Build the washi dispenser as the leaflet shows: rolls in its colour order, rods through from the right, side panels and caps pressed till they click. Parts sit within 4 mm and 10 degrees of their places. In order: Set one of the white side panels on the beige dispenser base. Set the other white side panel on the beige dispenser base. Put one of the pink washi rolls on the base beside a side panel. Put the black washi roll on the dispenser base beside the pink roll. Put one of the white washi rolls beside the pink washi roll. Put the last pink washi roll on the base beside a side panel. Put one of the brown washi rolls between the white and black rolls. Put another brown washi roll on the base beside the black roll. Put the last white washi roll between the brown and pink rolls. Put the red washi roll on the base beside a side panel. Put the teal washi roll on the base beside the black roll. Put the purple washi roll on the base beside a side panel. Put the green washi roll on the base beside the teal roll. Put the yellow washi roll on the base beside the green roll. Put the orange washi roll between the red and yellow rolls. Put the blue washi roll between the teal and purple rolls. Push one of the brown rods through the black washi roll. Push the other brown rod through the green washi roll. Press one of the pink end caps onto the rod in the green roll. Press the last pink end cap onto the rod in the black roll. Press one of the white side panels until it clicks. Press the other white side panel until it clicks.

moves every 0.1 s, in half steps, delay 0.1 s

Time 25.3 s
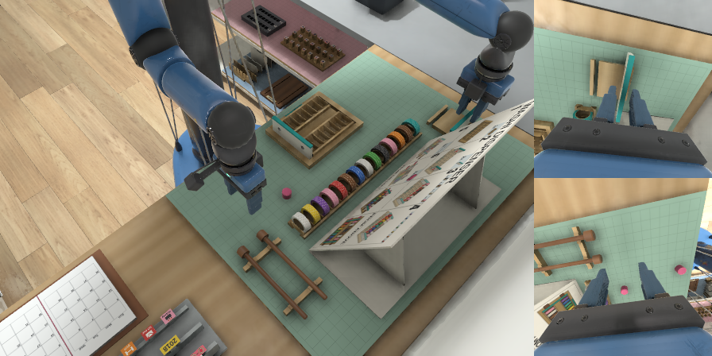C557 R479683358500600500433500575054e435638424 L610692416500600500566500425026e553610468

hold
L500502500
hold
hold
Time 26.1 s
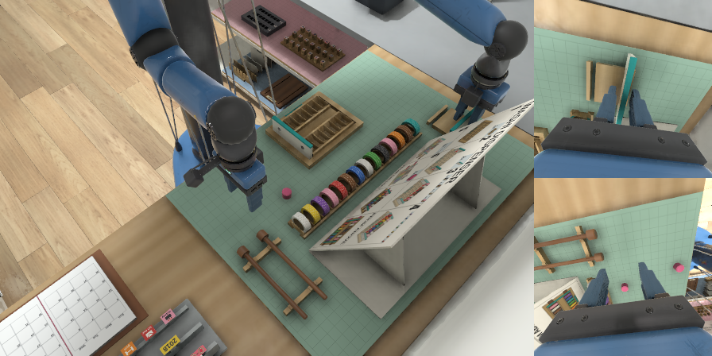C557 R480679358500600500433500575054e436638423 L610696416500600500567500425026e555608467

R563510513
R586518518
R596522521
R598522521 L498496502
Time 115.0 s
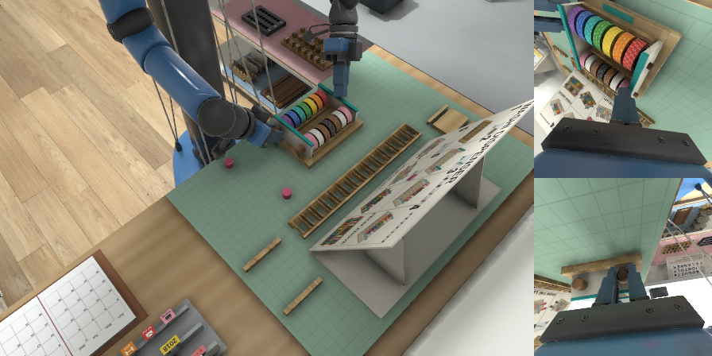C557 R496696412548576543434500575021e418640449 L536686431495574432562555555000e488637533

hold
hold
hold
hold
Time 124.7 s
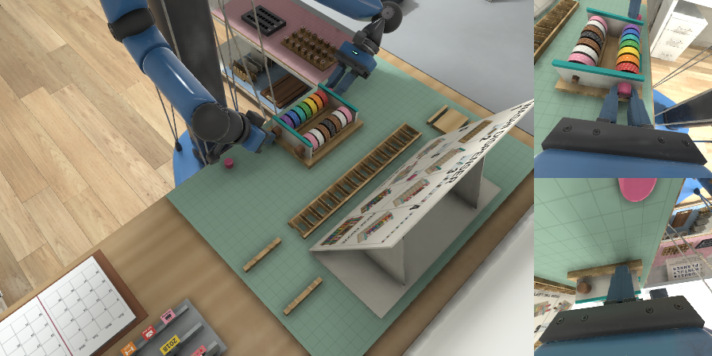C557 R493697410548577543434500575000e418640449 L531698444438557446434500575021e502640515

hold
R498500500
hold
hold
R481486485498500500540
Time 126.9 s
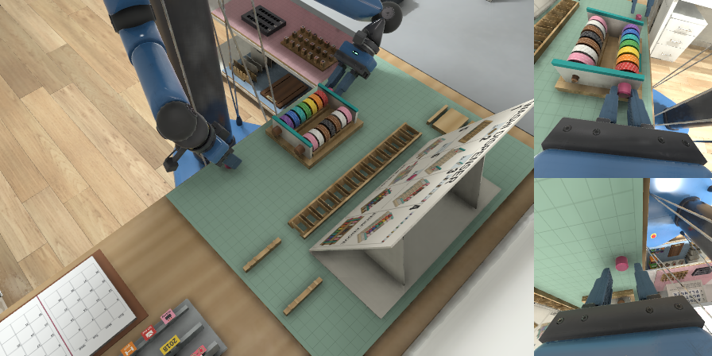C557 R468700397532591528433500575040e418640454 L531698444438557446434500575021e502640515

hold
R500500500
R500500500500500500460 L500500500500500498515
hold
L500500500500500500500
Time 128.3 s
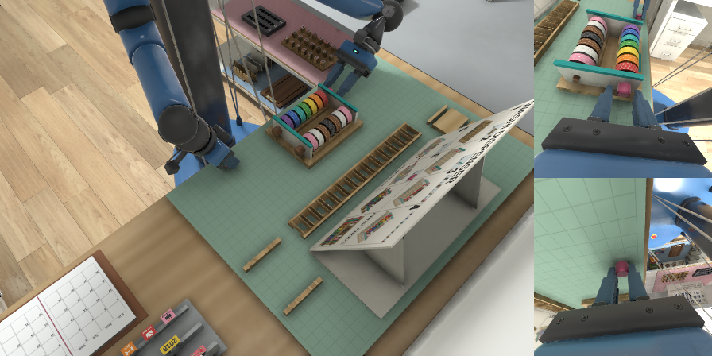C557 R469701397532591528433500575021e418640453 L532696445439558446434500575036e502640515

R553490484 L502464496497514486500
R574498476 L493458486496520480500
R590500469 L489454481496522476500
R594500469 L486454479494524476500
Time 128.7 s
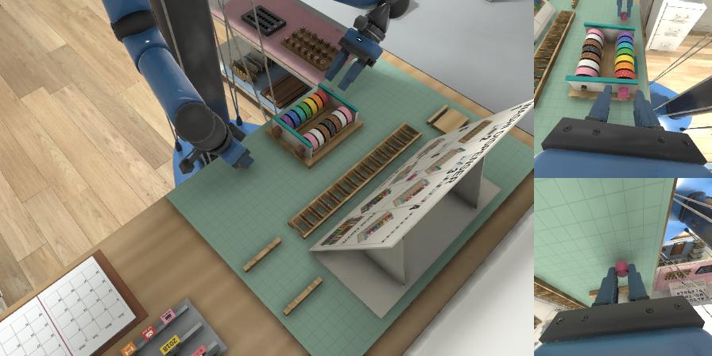C557 R482698393531591528433500574021e423640442 L533687445440565452445510583040e501640516

R592500471 L486458477494524476500
R576502476 L484466471494524474500
R557506484 L483476467494524474500
R531514490 L479486463494526476500
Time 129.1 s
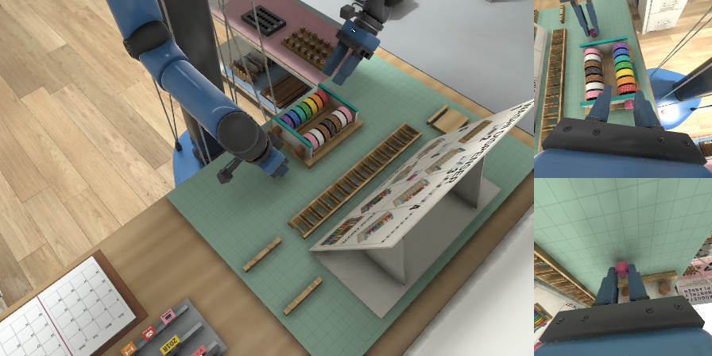C557 R499698387531591529433500574021e431640433 L530679440445573459461521590040e502640516

R514522495500502500515 L477494460496526476500
R504516498 L477498458496524474500
L477500456494524474500
L475502456494524476500
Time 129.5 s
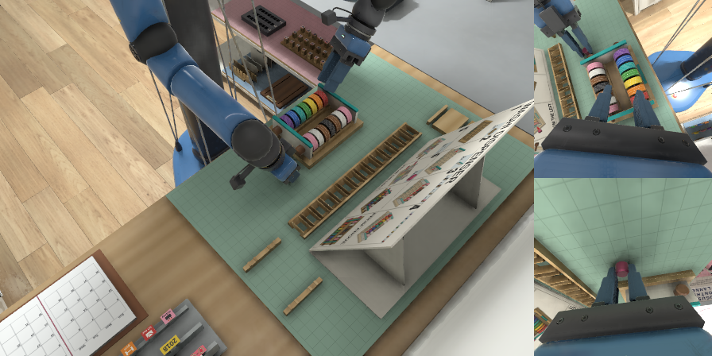C557 R504702386531591529434499575021e434639430 L525677431453582467484529594040e504640513

L476502454494524476500
L477500456494524474500
L476500454494524474500
L476500454494524476500
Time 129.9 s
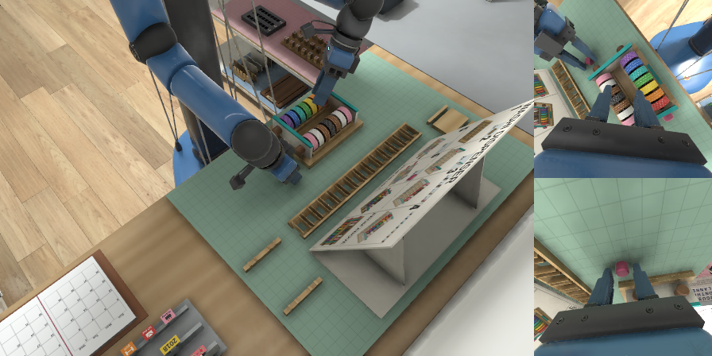C557 R504702386531591528434500575036e434639430 L520678421464589471508534594040e506640508

R498498500 L476500454494524476500
R496482498 L477502456494524474500
R494468496500500498500 L478500454494524474500
R483468491504500496500 L476500454494524474500
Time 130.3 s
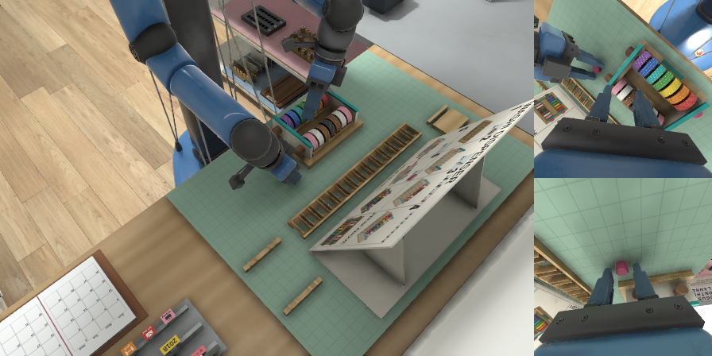C557 R503700386532591528434500575036e433639430 L515678410476593473532534588040e507639501

R471474484506498494464 L476500454494524474500
R454480471509500489500 L476500454496524476500
R439484463513500487500 L478500454496524476500
R431484457513500485500 L479506456494524474500
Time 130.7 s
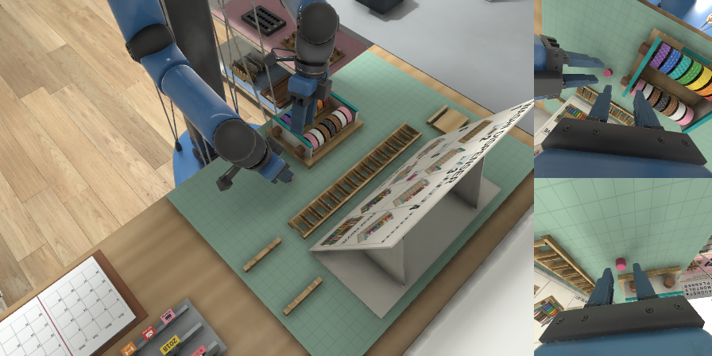C557 R497694382536588532434500575034e431639430 L510679400489596473554528579040e506638493

R430482455513500485500 L481512459494524474500
R437484461513500487500 L483520465494524474500
R447486466511500489500 L488526469494524474500
R468492480506500494500 L490532475494524474500
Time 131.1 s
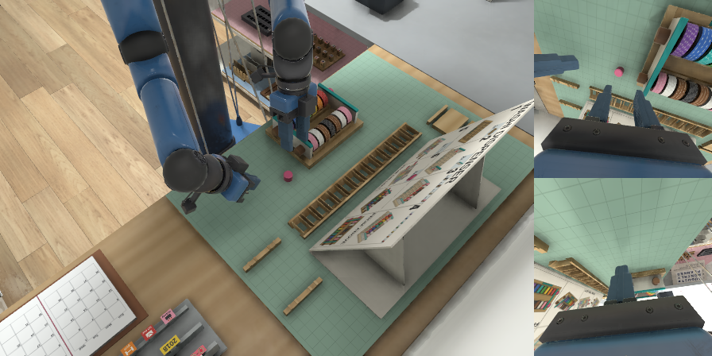C557 R481690372547578541434500575000e429638423 L505682390505595470574517565040e503636487

R489496493502500498500 L490536477494524476500
L492536477494524476500
L492534479494522478500
L495534486497514486500
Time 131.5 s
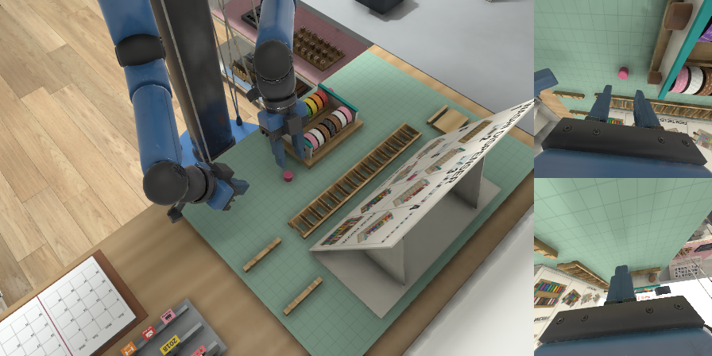C557 R478690370549576543434500575000e429638422 L504689385515593465586506551040e501636485

L498532494497506492500
L498518498
L498504500500502500500
R500500502
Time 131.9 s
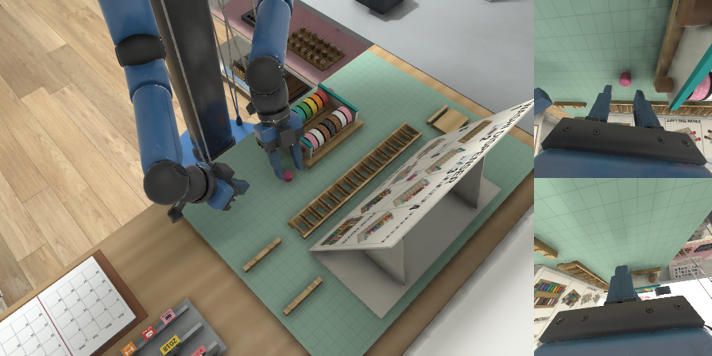C557 R478690370548577542434500575000e429638422 L503696383519591462589500545040e500635484

hold
hold
hold
L502514502
L502526502
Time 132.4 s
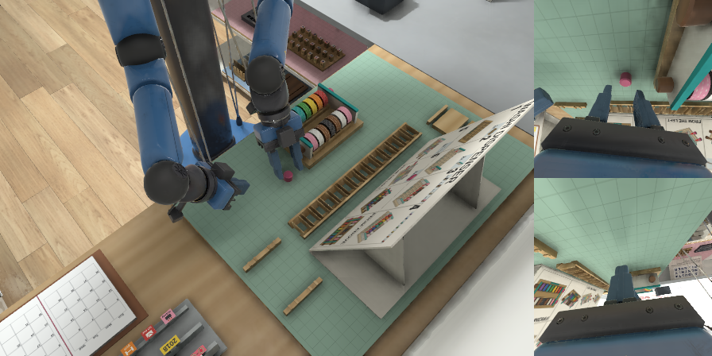C557 R478690370548577542434500575000e429638422 L503695383519591462590500545040e500635484

L500530502
L500526500
L500516500
hold
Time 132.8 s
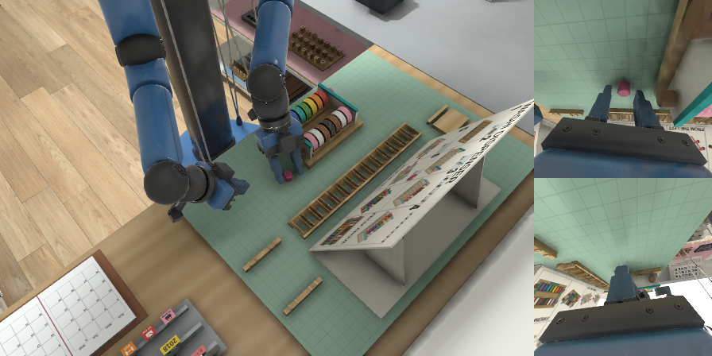C557 R478690370548577542434500575000e429638422 L503702383519591463590500545040e500635484

hold
L500498500500500500460
hold
L500500500
hold
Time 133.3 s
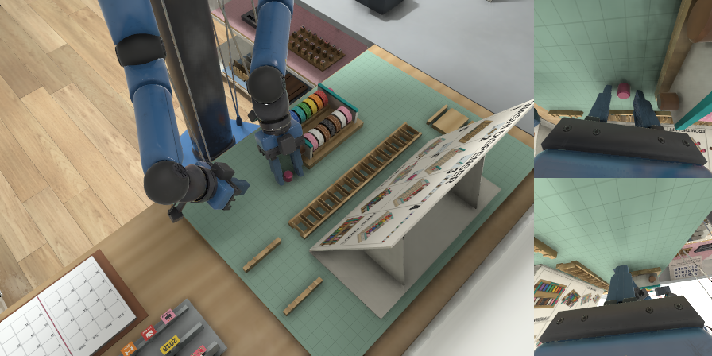C557 R478690370548577542434500575000e429638422 L503702383519591462590500545039e500635484

hold
hold
L500496502
L500476502500498502500
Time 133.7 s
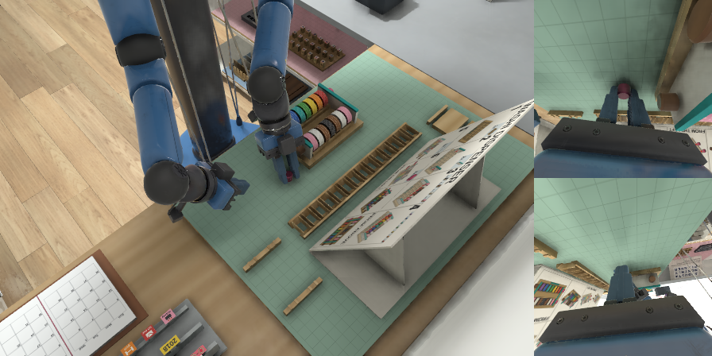C557 R478690370548577542434500575000e429638422 L503702383519591462590500545021e500635484

R500496500 L502458504500494506500
R502484502 L507456510503490512500
R504472504 L509462515503484518500
R513478513 L511460517506480524500
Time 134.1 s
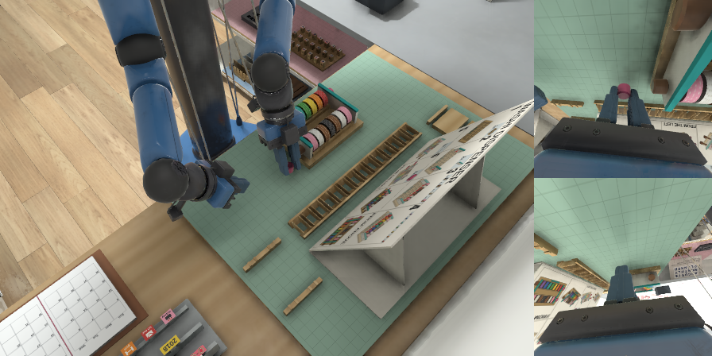C557 R478687370548577542434500575000e429638422 L504693385513593465585507551021e502636486

R524492522 L513458519506478528500
R539510535 L516460521506478530500
R552524546 L520464525506478528500
R560530554 L522472526506476528500
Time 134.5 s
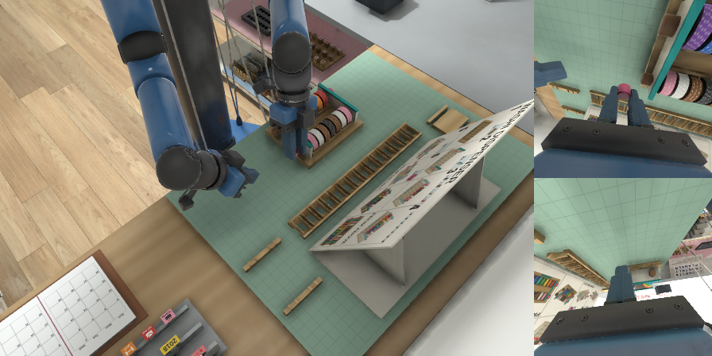C557 R485687376548577542434500575000e429639425 L507685389500595469574520564021e504636487

R562530555500500500500 L524480530506476528500
R562532555 L529490534506478530500
R558530552 L531496538506478530500
R547522543 L533498538506476528500
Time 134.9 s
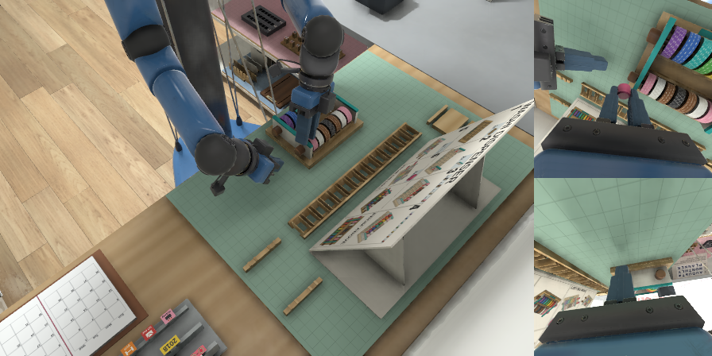C557 R500695390548577543434500575000e430640432 L514682397482595473553533578021e508637491

R535516531 L533498538506478528500
R519508517 L533498538504478528500
L535498539506476528500
L535498537506476528500
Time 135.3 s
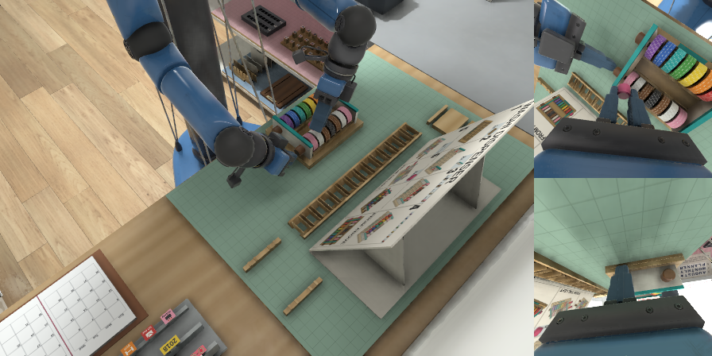C557 R505697394548577543434500575000e430640433 L521681406468590472531538587021e511638496

L533498536506478528500
L533498538506478528500
L535498537506478530500
L535498537506478528500
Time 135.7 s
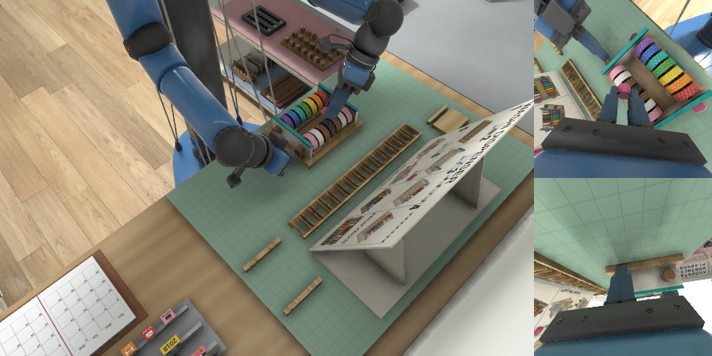C557 R505697394548577543434500575000e430640433 L528681413455584469510539592021e512639499

L535496537506476528500
L535496535506476528500
L535496535506478528500
L535498535506478528500
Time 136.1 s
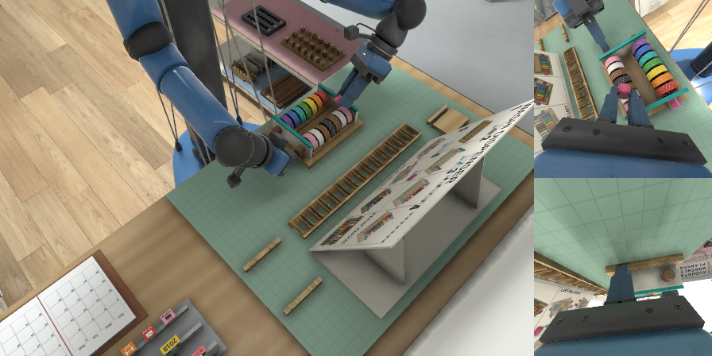C557 R505697394548577543434500575000e430640433 L536680421444574463485534593021e514639501

L535500533504478528500
L532508530504478528500
L528516528506476528500
L524526524506478528500
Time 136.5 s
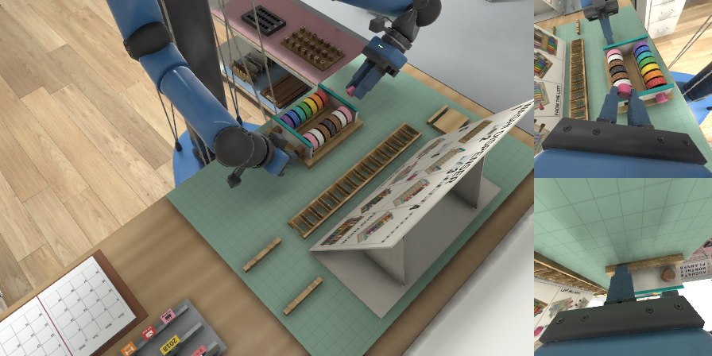C557 R505697394548577543434500575000e430640433 L543681428436563455462525589021e517639503

L522536520506478528500
L519544517506476528500
L517546515506478528500
L515544513506480524500
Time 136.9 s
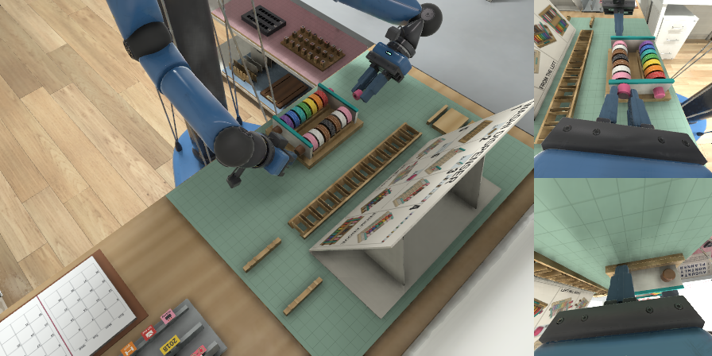C557 R505697394548577543434500575000e430640433 L548689433432550446443511582021e521638504

L511538509506482520500
L500526498503488512500
L487516489502496506500
L485508489
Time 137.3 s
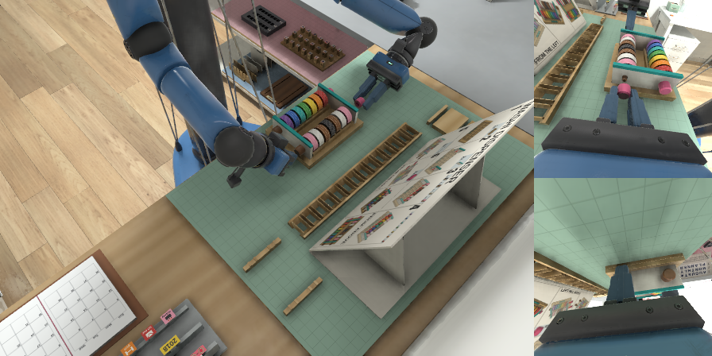C557 R505697394548577543434500575000e430640433 L549697433432543440434501575021e525637503

L493502492500498500500
L498500498
hold
hold
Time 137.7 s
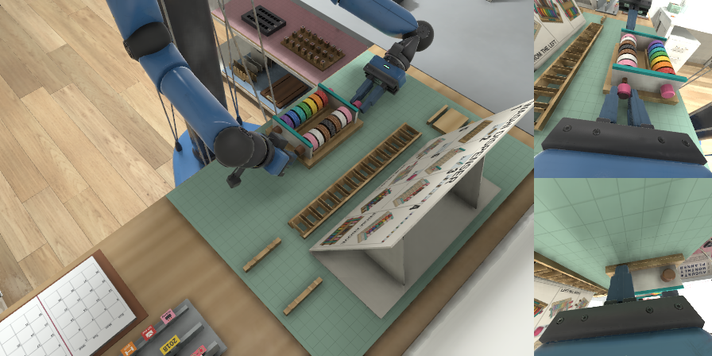C557 R505697394548577543434500575000e430640433 L547697432433543440433500575021e524637502

hold
R502500502 L498498498
R502498504 L496498496
R502498504 L494500494
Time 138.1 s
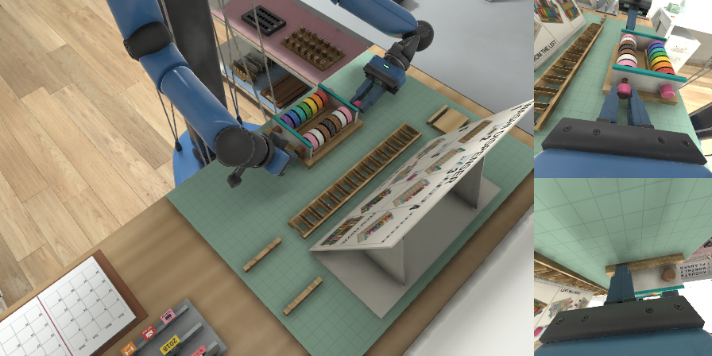C557 R505697394548577543434500575000e430640433 L547697432433543440433500575021e524637502

R502500504 L494500494
R502500502 L494500494
L494498494
L491498493
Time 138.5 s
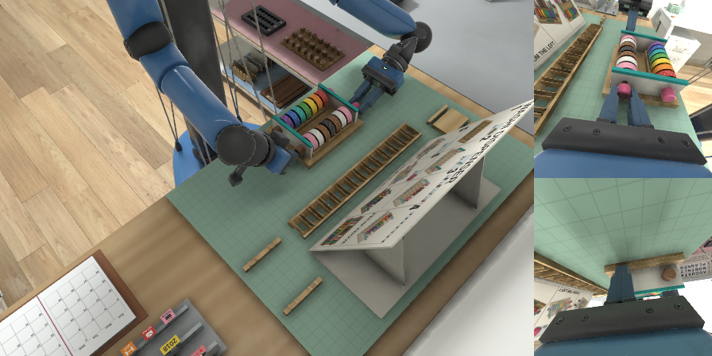C557 R506697395548577543434500575000e430640433 L546697431432543440433500575021e523637502

L491500493
R502500502 L494500494
L494500494
L498500498
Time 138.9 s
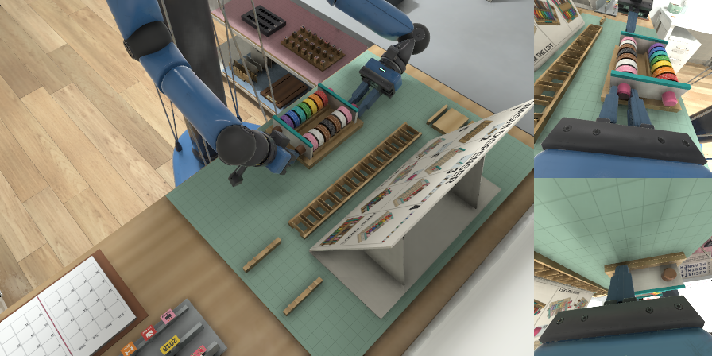C557 R506697395548577542434500575000e430640433 L544697429433543440433500575021e522638502

R498498500 L500500502
hold
hold
hold
R492488495 L500498500500502500515
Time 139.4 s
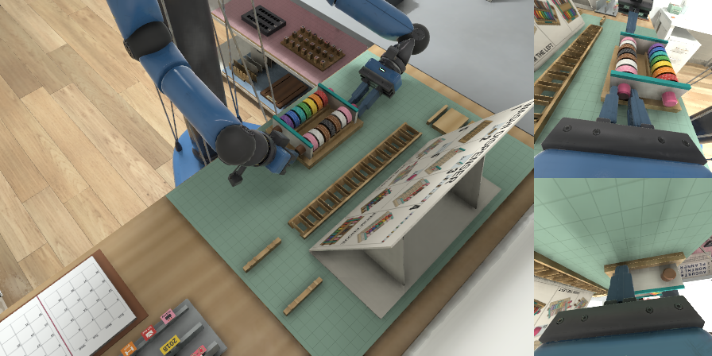C557 R506697395548577543434500575000e430640433 L544697429432542440433500575021e522638502

R486476495
R495468516 L500500500500500500500
R508464546
R515460565
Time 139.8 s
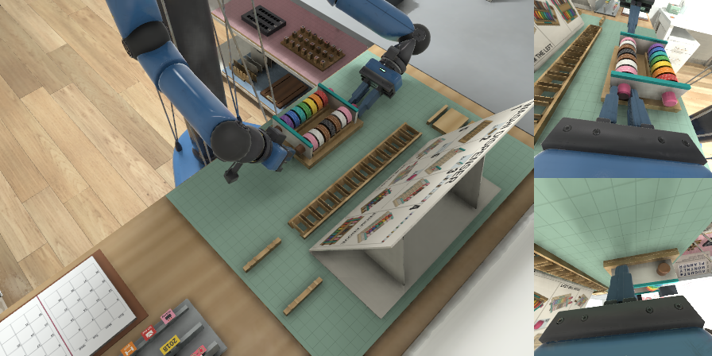C557 R504693395548577542434500575000e429640435 L544697429432542440434500575022e523638502

R515458569
R510476549
R506498524 L502496502
R503510508 L509482507
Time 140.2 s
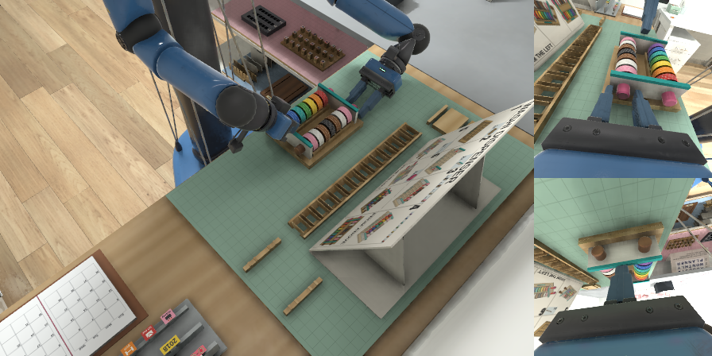C557 R507685408548577542434500575000e424640442 L544697429432542440434500575036e523638502

R502510502 L515466513
R500508500 L507458512
L486456507
L460462507
